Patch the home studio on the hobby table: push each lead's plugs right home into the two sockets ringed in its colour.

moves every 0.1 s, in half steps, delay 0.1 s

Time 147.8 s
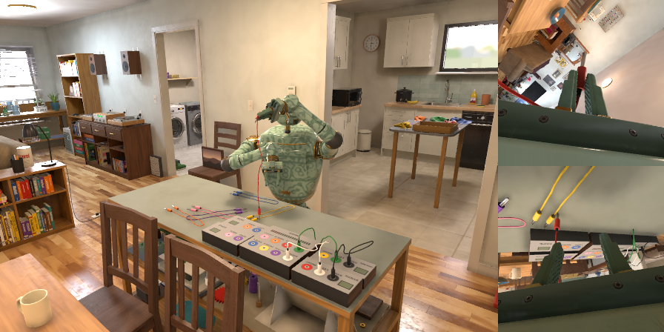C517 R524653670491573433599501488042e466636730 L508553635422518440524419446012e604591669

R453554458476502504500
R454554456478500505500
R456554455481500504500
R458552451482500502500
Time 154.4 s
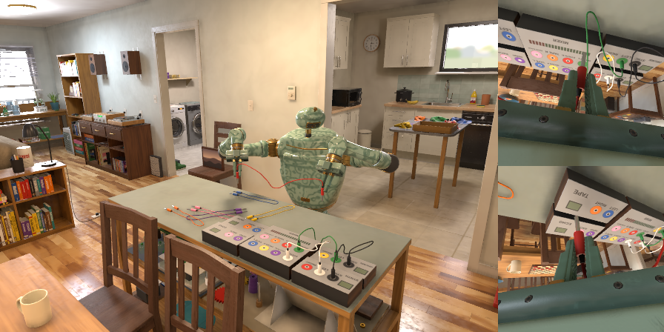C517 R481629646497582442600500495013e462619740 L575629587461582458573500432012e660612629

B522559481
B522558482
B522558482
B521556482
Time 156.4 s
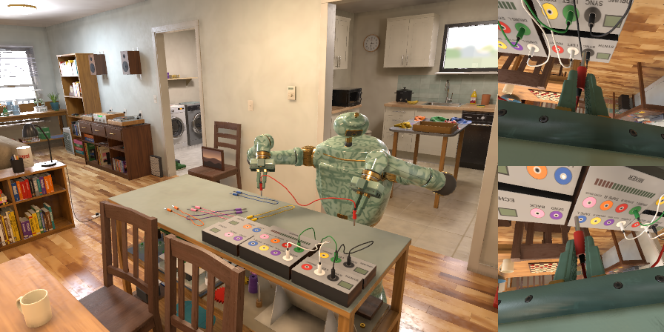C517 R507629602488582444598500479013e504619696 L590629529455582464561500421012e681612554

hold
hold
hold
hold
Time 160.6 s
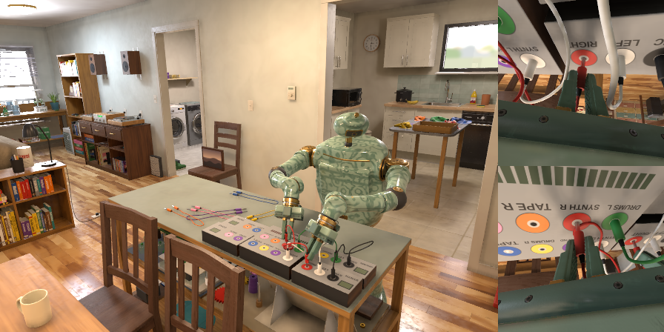C517 R528666552479583448593500463013e531631652 L545665516450582473547499412012e638628560

R499532497 L497534501
R499536497 L497536501
R499544497 L497544501
R498540499 L497548501
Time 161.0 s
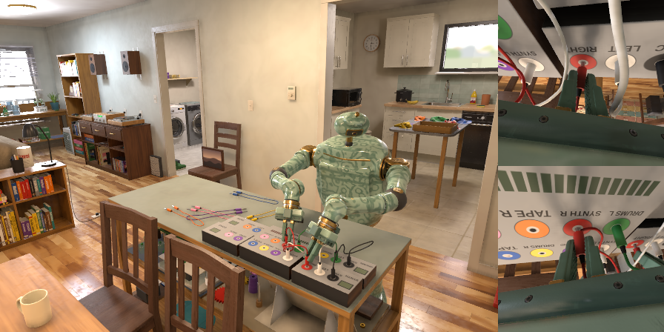C517 R529669552478582447593500463013e531633652 L545667516448581471547499412012e638630560

R498538499 L497540501
hold
L497530501
hold
hold
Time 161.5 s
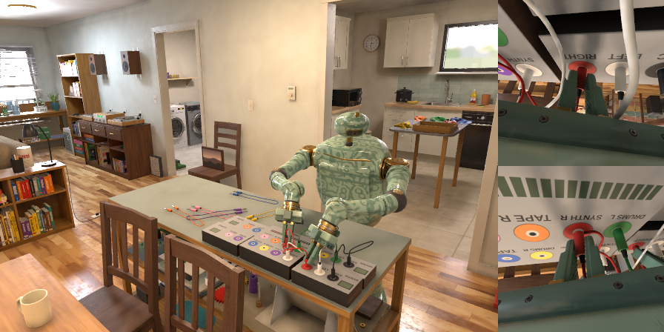C517 R529670552478582447593501463013e531634652 L545669516448580471547499412012e638632560

R498524499 L499518502
R501510498 L499508502
R502502501 L501502503
R503496502 L502496504
R502494504
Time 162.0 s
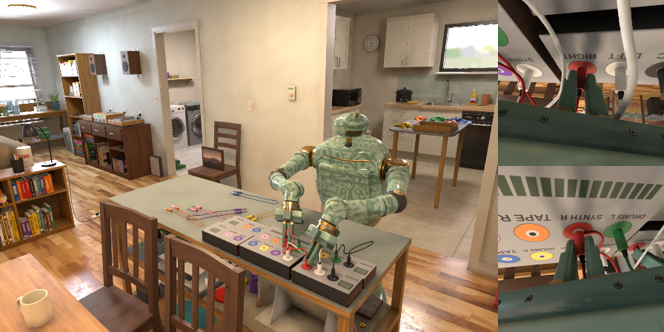C517 R529670552479583448593500462013e531634652 L545669516449582473547500412012e639631559

hold
hold
R502496504
R502498504500500500514 L502498504500500500515
hold
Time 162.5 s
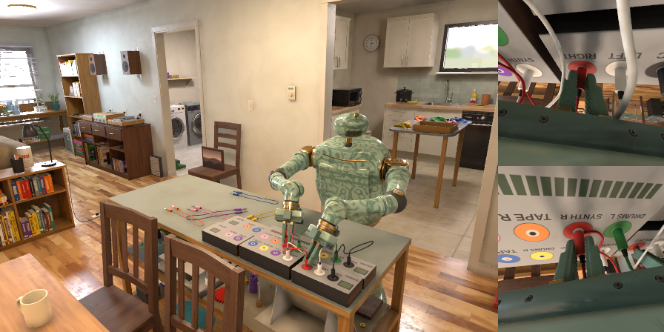C517 R528670552479583448593500462013e531633652 L545669516449582473547500412012e639631560

hold
L502502501501500498500
L500502500
R502500501
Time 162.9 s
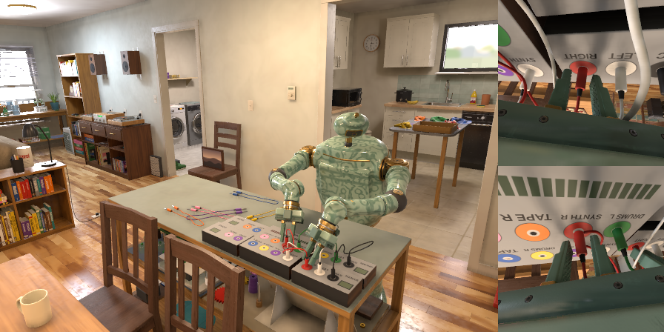C517 R529670552479583448593500462027e531633652 L545669516450582473547500412027e639631560

hold
hold
hold
hold
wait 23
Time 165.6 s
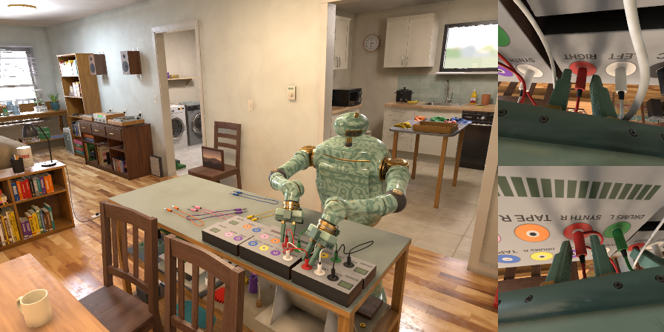C517 R529670552479583448593500462027e531633652 L545669516450582473547500412027e638631560

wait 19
R501496503 L503496502
R504482512e490486508 L512482508
R511462524e481478514 L521464511
R517442537e473472520 L536442518
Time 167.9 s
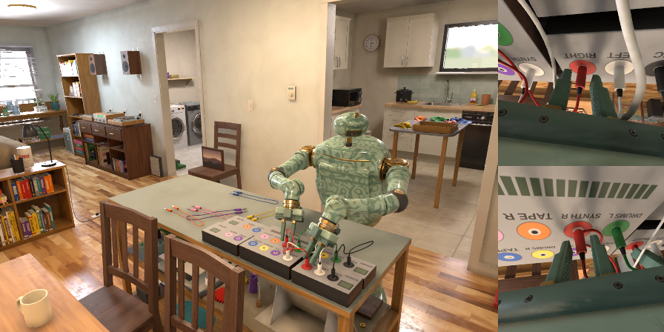C517 R529667554479583448593500462027e530632653 L546667517450582473547500412027e640630559

R520430546 L544430524
R520422551 L546422525
R518422552 L548420526
R518422552 L548422526
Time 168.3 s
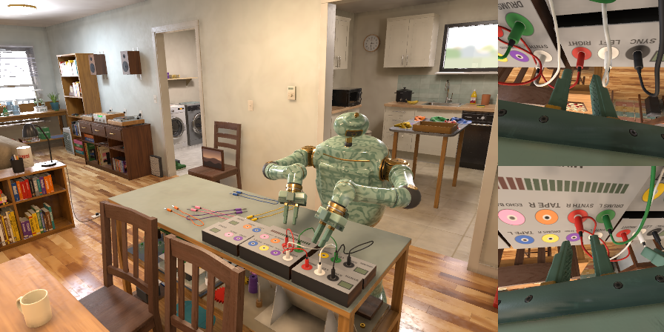C517 R533652563479583448593500462027e524625658 L555652522450582473547500412027e650625555

R519426548503500499500 L544426524
R517442537 L535442520e531464496
R511462526 L522462514
R506482513 L511480505
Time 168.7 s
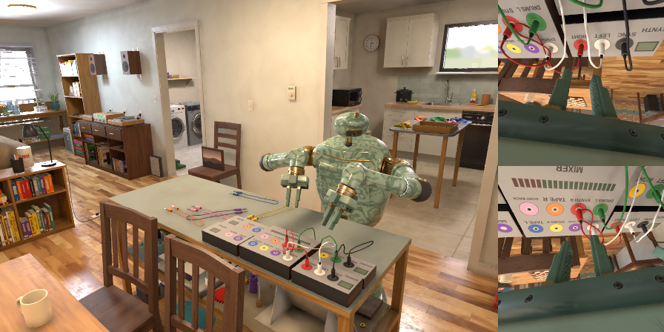C517 R537638572479583448593500462027e520616663 L564638526449582473547499412027e658618553

L503492502
hold
hold
B500501501
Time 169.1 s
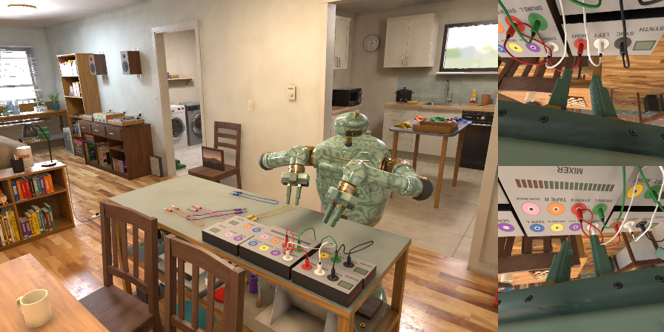C517 R537637573479583449593500462027e519615664 L565637527450582473547500412027e659616553

B501506510
B501514527
B501523544
B502530556
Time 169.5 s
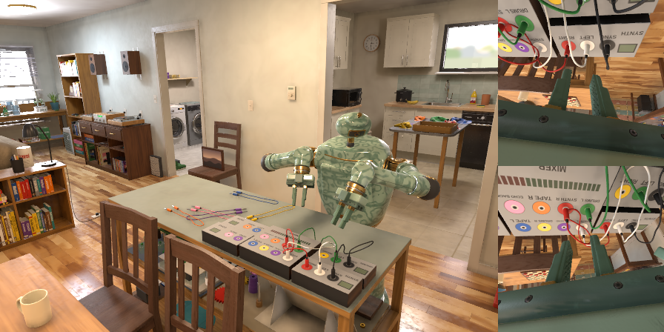C517 R546637565482583447595499467027e523615657 L576637520452582470551499414027e666616552

B502532559
B502530556
B501524545
B501516529
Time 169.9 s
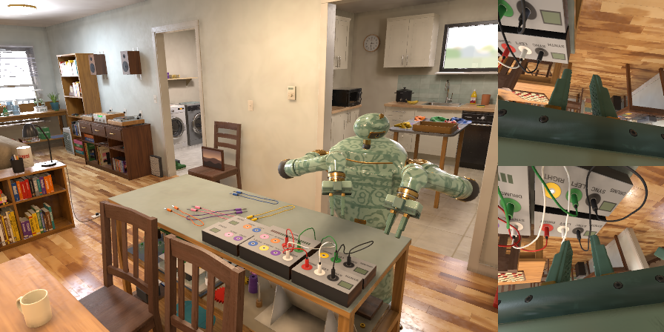C517 R580637540491583445599500484027e540615628 L617637501457582463565500424027e699616548

L497498505
hold
hold
hold
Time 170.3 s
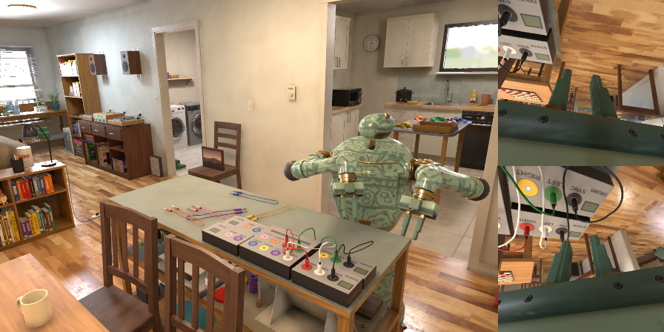C517 R586637537493583445599500487027e546615619 L624637499458582461567500426027e710616548

hold
hold
hold
R480502506504502500495
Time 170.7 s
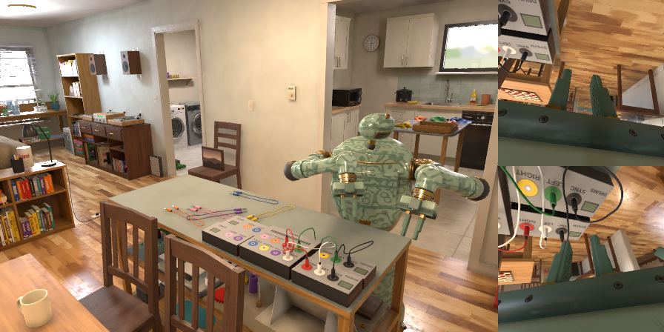C517 R586637536493583445599500487027e546615620 L625637499458582461568500426027e710616548

R456506509508502498500
R426512512511502498500
R405518515513504499500
R396518516511504498500
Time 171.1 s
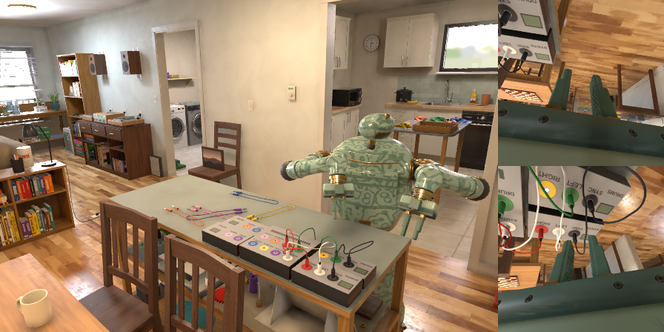C517 R574640538493587451599500485022e543616622 L625637499458582461568500426027e709616548

R399518516511504498500
R396522516510504499500
R398524515510504499500
R398526515510504499500
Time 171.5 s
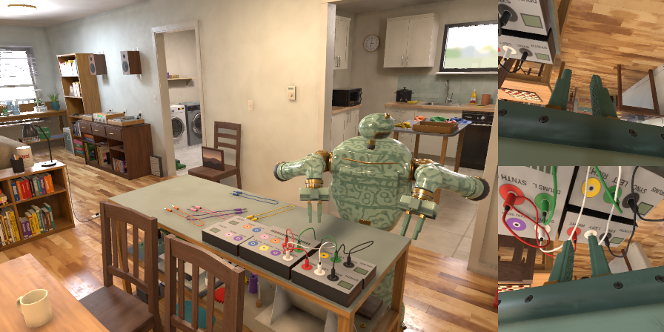C517 R552644542493591458598499482022e535618629 L625637499458582461568500426027e709616548

R399530516510502499500
R400534514510502499500
R406540513510504499500
R426554512507504500500
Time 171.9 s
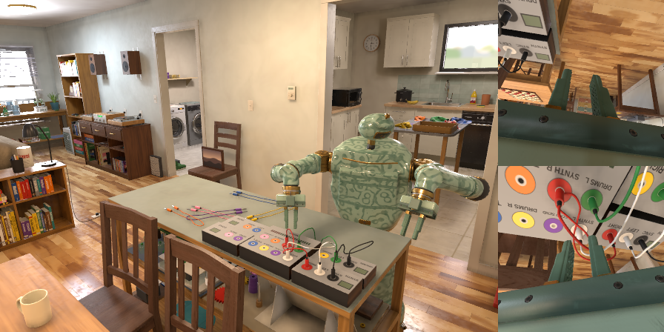C517 R530652545494594466598499481022e532621633 L625637499458582461568500426027e709616548

R452566507504504500500
R487566499504502500500
R515556491
R523538491
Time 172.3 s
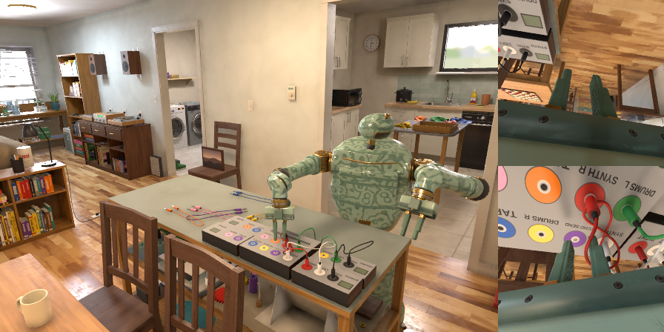C517 R522665546494595470598499479022e532627633 L625637499458582461568500426027e709616548

R517524496
R507510500
hold
hold
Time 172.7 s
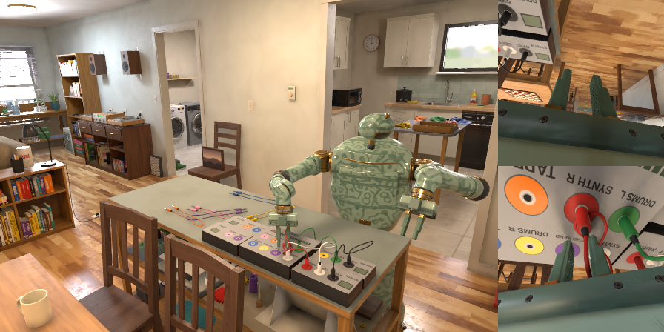C517 R525670545494595470598500479022e533630633 L625637499458582461568500426027e709616548

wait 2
R504504500
R507510500
R504514500
R502510501
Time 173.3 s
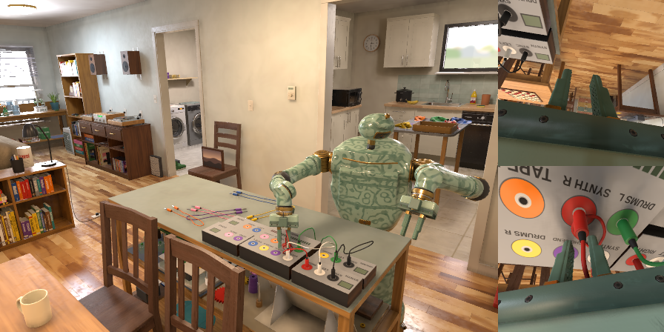C517 R526672544494595470598500479022e533631633 L625637499458582461568500426027e709616548

R500506500
R500504500
hold
hold
R502502501500500500478
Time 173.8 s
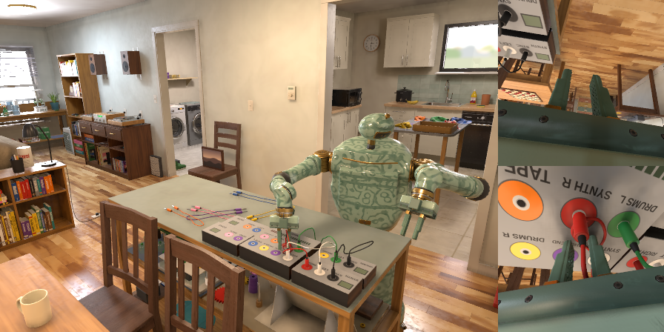C517 R526673544494595470598500479022e533632633 L625637499458582461568500426027e709616548

R502500501
R502498501
hold
hold
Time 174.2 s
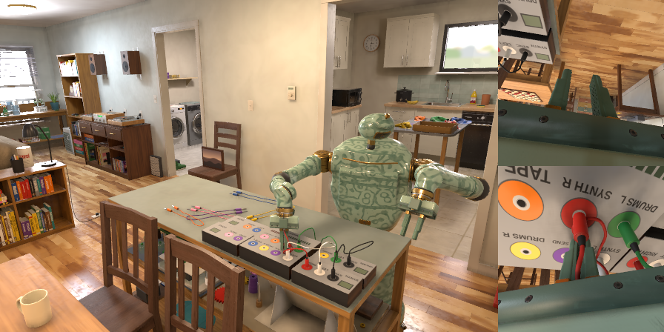C517 R526673544493595470598500479003e533632633 L625637499458582461568500426027e709616548

R500498500498500499500
R499496497493500500500
R499496494486500503500
R497494491481500504500
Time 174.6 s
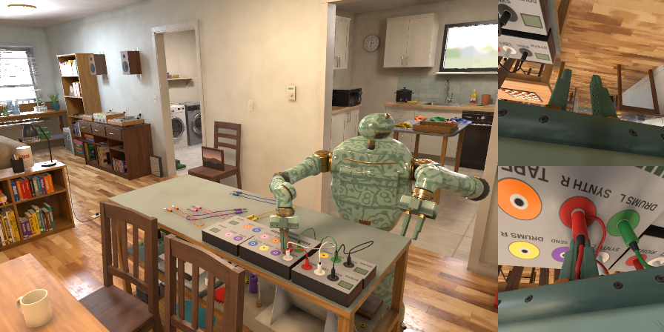C517 R526672544493594467598500479003e533632633 L625637499458582461568500426027e709616548

R496492488478500505500
R495490485472500506500
R495490485470502507500
R497490486472500506500
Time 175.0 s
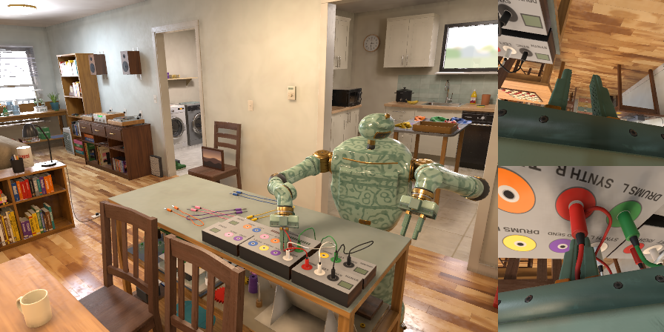C517 R525671541489586451598500479003e529635639 L625637499458582461568500426027e709616548

R499490490476500504500
R500494493483500504500
R499496494489500502500
hold
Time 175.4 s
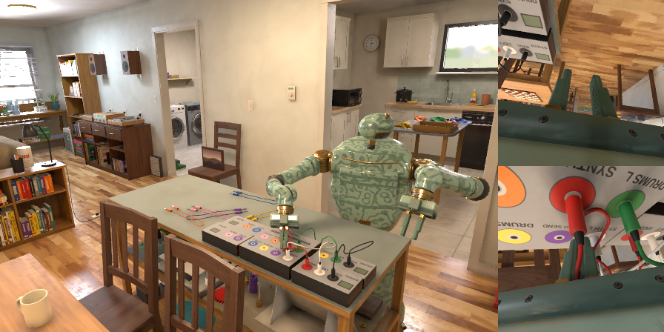C517 R525669539487578439598500479003e527639644 L625637499458582461568500426027e709616548

R500500500497500501500
hold
hold
R502500501500500500524
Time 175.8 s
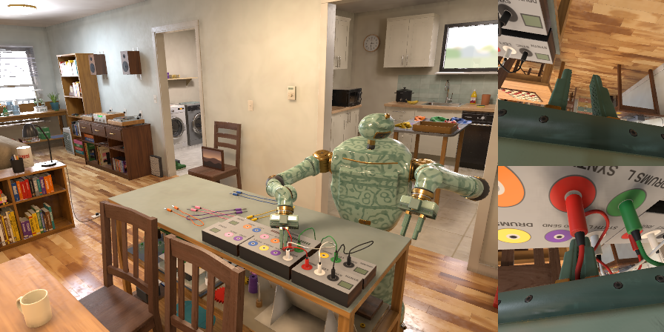C517 R524669538487577437598500479003e527640644 L625637499458582461568500426027e709616548

hold
R500500500
hold
hold
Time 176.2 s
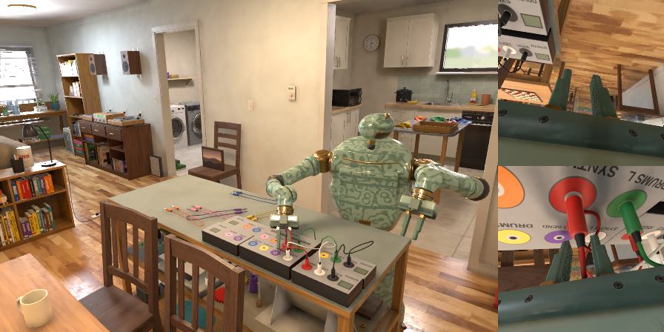C517 R524670538487577437598500479027e527640644 L625637499458582461568500426027e709616548

hold
R502494504
R503490509
R504486519503500499500
R508486532506500499500
